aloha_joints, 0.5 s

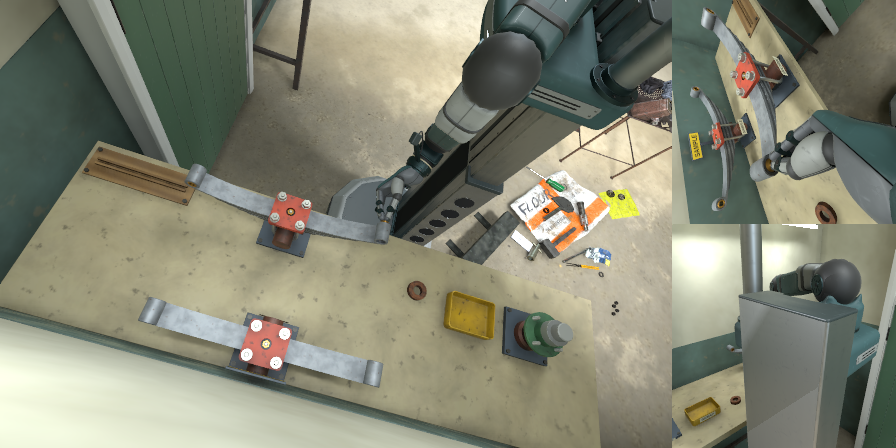R joints -68 94 120 -93 141, 197 367 163, -1 100 0, 54 1 -84, 0, tips 15 42 124, 24 50 125, 6 50 125. Torso joints 962. Base. Camera 382 740 866, -10 -41 -91, -95 -24 21
[-1.191, 1.632, 2.094, -1.628, 2.468, 0.00, 0.015, 0.042, 0.124, 0.024, 0.050, 0.125, 0.006, 0.050, 0.125, 0.962, 0.000, 0.000, 0.000]

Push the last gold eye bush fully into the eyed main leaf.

[-1.204, 1.611, 2.074, -1.583, 2.467, 0.00, 0.015, 0.045, 0.123, 0.023, 0.047, 0.124, 0.006, 0.048, 0.124, 0.962, 0.000, 0.000, 0.000]
